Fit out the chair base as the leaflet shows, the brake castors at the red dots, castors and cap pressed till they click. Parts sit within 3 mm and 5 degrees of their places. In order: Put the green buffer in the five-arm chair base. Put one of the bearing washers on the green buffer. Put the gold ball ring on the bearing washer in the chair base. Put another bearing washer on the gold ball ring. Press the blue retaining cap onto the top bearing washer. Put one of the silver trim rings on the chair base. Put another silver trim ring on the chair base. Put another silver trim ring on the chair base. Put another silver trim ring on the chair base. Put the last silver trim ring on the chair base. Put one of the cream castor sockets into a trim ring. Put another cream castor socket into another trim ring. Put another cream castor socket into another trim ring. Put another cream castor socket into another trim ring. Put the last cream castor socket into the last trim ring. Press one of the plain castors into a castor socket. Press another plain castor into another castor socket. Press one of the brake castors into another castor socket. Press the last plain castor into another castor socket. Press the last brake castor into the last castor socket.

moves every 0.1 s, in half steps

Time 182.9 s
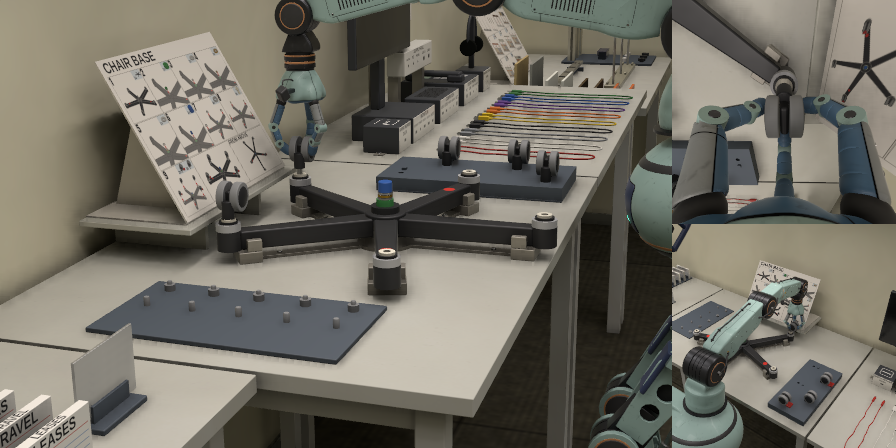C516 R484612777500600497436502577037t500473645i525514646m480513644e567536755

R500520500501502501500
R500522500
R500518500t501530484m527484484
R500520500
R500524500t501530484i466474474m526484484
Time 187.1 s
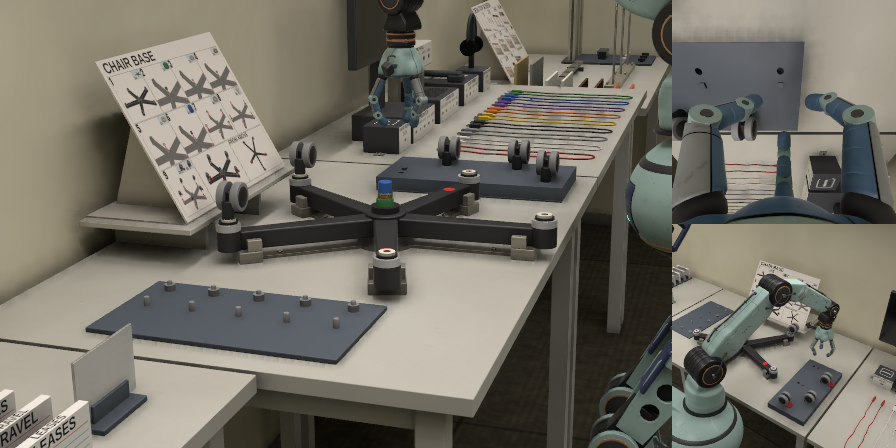C516 R537609824500600499436501577056t500464646i531518646m469518647e593502775

R592514547
R589516542
R583516536503500500500
R569518527
R547518519
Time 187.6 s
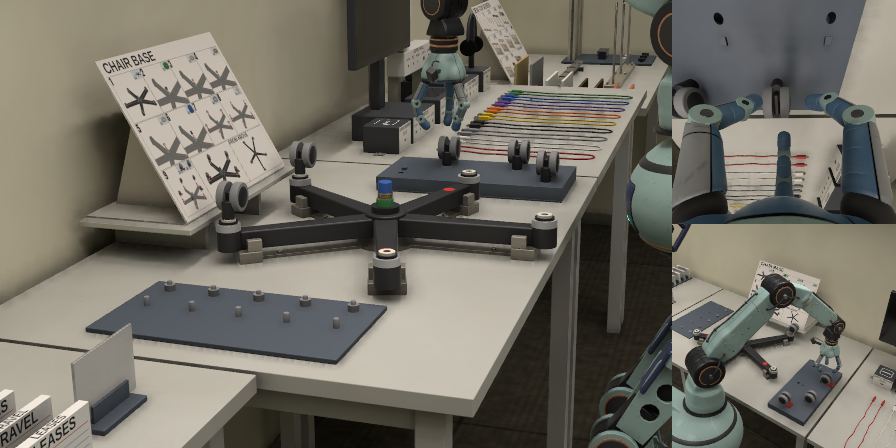C516 R559613833499600500436500577056t500464646i531518646m469518647e602496781

R527512510
R511506503
hold
hold
R497514500500498500500
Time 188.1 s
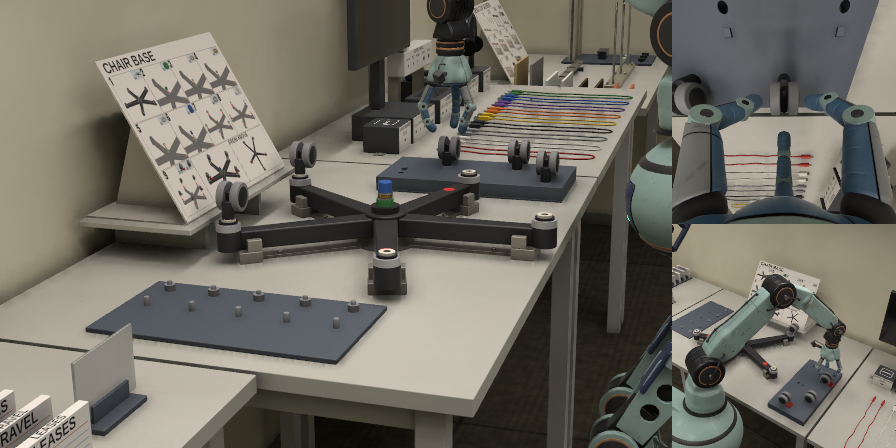C516 R561615834500600500436500577056t500464646i531518646m469518647e604496782

R497530500
R499540501
R500542500
R500534500
R500524500t500506500i495497500m505497500
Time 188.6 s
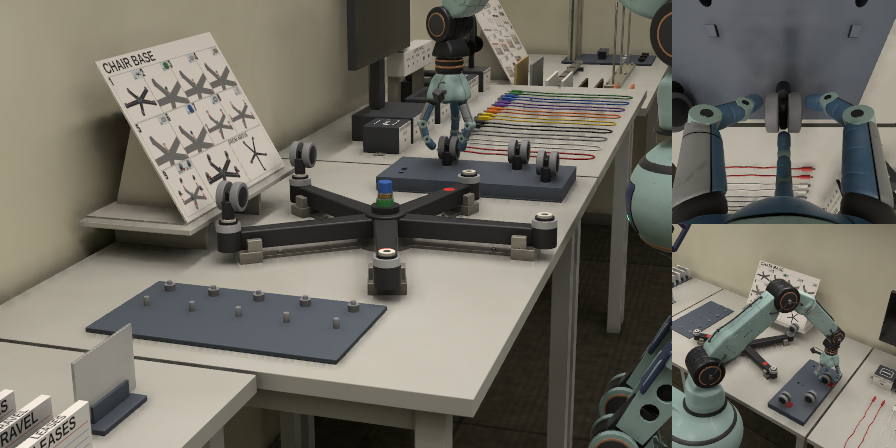C516 R561624834500600500435500576056t500464646i531518646m469518647e601502784

R500514500t500512500i490494500m510494500
hold
R500502500t500508498i490494497m511494497
R500502500t500518492i477486488m522487488
Rt500528484i465479475m534481476
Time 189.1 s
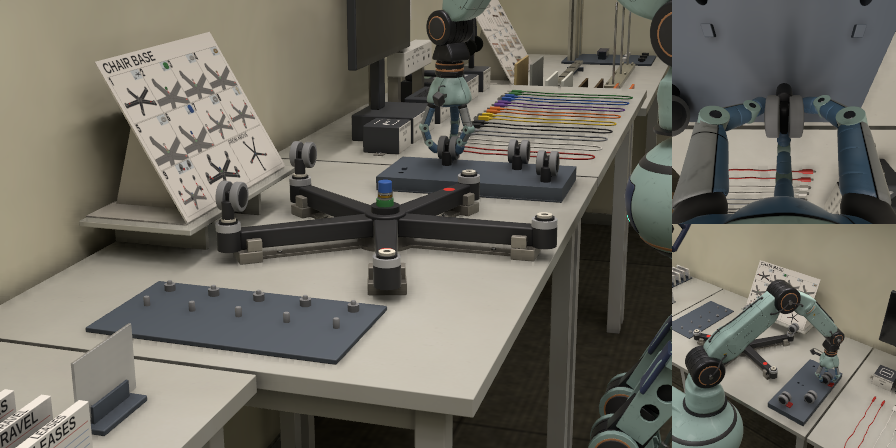C516 R561626834500600500435500576039t500472646i524515646m478513646e601503785

Rt500529483i464478474m534481475
R500496500t500531483i463477473m534481476
R500482500t500530484m533481477
R499466499t500530485i464475474
R501456490
